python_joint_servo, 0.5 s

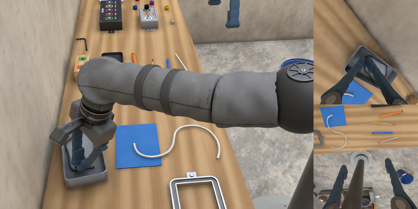R joints 93 37 -76 122 -125 128 -147, 399 -115 266, 0 0 -100, 14 -99 0, 124. L joints 77 19 -89 51 -127 75 -124, 756 171 34, 30 -5 -95, 64 -73 24, 4. Camera 605 689 624, -3 -77 -63, -100 4 0
right.servo_j([1.625, 0.644, -1.325, 2.132, -2.177, 2.230, -2.565])
right.gripper.move(0.124)
left.servo_j([1.339, 0.332, -1.548, 0.884, -2.208, 1.303, -2.157])
left.gripper.move(0.004)

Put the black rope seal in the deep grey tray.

left.servo_j([1.331, 0.330, -1.546, 0.878, -2.214, 1.287, -2.142])
left.gripper.move(0.025)
